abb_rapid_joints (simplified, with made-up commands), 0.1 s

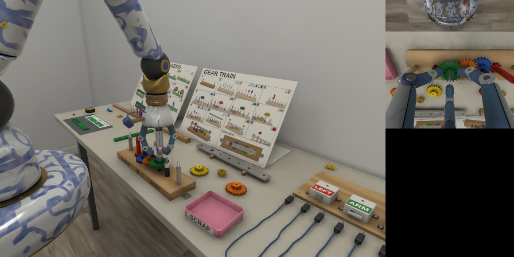R joints 18 24 18 125 -14 33 -49, 425 -13 83, -1 0 -100, 51 86 -1, 35, tips 0 -26 146, 22 13 146, -23 13 146. Torso joints 536. Base. Camera 65 -557 415, 62 69 -37, 74 -67 1
MoveAbsJ [17.7,24.3,18.0,125.3,-13.8,32.7,-48.7], v10, fine, tool0;
g_MoveTo 35.4;
Set_thumb [0.0,-25.6,146.3];
Set_index [22.3,12.6,146.1];
Set_middle [-22.5,12.7,146.3];
Set_torso [536.4];
Set_base [0.0,0.0,0.0];

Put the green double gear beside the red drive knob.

MoveAbsJ [17.3,25.5,17.4,125.5,-14.5,31.1,-48.1], v80, fine, tool0;
g_MoveTo 35.5;
Set_thumb [0.0,-25.7,146.3];
Set_index [21.8,11.9,146.1];
Set_middle [-22.7,12.7,146.3];
